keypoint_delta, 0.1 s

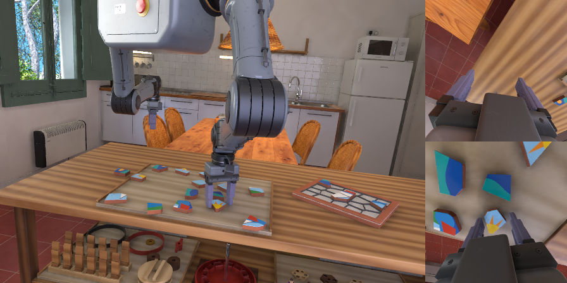R 49 390 851, 0 100 0, 94 0 35, 58. L -284 290 1484, 0 100 0, 26 0 -96, 94. Base. Camera 423, 2 23 97, 100 -7 0

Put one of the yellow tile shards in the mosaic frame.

R500500500516500506485500494 L500500500 B500500500
